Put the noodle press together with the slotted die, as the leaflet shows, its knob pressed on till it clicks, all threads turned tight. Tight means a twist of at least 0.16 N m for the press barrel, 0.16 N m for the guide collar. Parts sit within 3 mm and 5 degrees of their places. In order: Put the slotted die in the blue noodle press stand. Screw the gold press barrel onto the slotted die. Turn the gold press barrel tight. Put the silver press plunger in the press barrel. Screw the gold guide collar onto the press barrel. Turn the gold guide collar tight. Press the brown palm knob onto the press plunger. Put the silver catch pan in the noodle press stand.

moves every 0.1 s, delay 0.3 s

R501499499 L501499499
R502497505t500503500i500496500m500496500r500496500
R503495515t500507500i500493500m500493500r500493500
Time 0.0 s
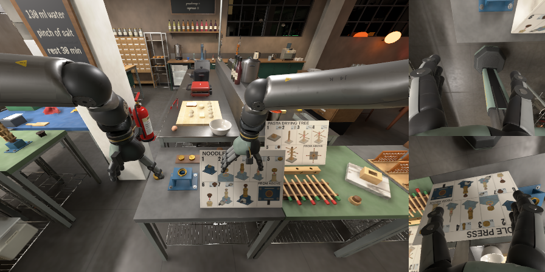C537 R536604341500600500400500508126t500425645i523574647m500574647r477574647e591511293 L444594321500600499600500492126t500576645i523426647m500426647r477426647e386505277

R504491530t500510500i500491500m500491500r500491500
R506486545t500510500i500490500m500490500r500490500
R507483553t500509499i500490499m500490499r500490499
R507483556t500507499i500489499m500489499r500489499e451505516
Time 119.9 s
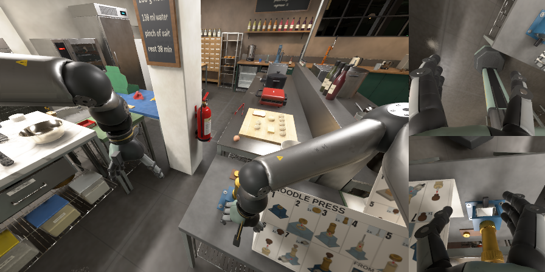C537 R534642305506599514408500539095t500443645i523555647m500556647r477556646e593537304 L444594321500600499600500492126t500576645i523426647m500426647r477426647e387504277

hold
hold
hold
hold
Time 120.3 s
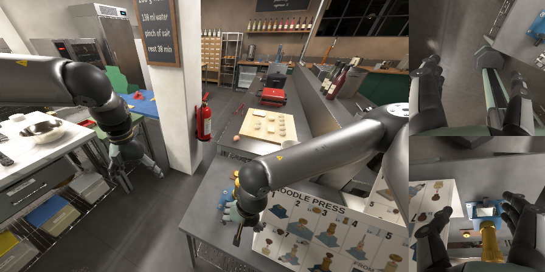C537 R534642305506599514408500539095t500443645i523555647m500556647r477556646e593537304 L444594321500600499600500492126t500576645i523426647m500426647r477426647e387504277

R501499499
hold
hold
hold
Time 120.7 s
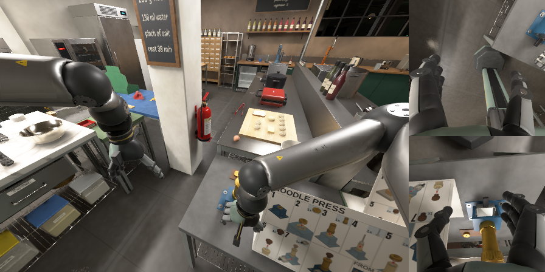C537 R534642305506599514408500539095t500443645i523555647m500556647r477556646e593537304 L444594321500600499600500492126t500576645i523426647m500426647r477426647e387504277

done
